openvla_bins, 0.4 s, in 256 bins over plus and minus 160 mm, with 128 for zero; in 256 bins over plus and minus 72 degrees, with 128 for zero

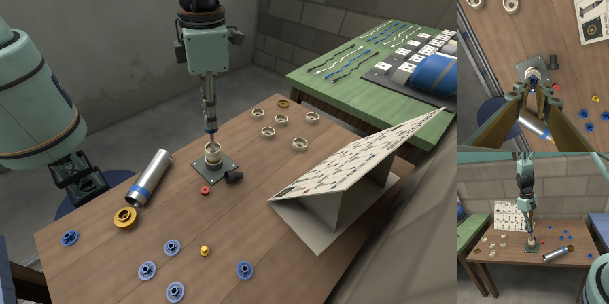R -49 -92 587, 0 67 74, 21 73 -65, 15. Camera 584, 0 -67 -74

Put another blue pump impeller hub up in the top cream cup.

128 155 157 128 127 127 0
